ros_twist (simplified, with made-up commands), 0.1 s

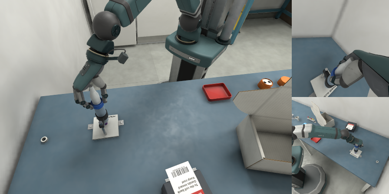R 740 60 158, 4 22 -97, 97 -25 -2, 30, tips 22 21 124, 21 66 124, 4 67 125. Base. Camera 865 390 576, -47 -41 -78, -66 75 0

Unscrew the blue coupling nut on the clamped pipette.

twist: {linear: {x: -0.008, y: 0.007, z: -0.001}, angular: {x: -1.18, y: -0.08, z: 1.74}}
gripper: {position: 0.015}
thumb: {thumb_x: -0.011, thumb_y: -0.003, thumb_z: 0.006}
index: {index_x: 0.000, index_y: 0.000, index_z: 0.000}
middle: {middle_x: 0.000, middle_y: 0.000, middle_z: 0.000}
cmd_vel: {linear: {x: 0.000, y: 0.000}, angular: {z: 0.01}}
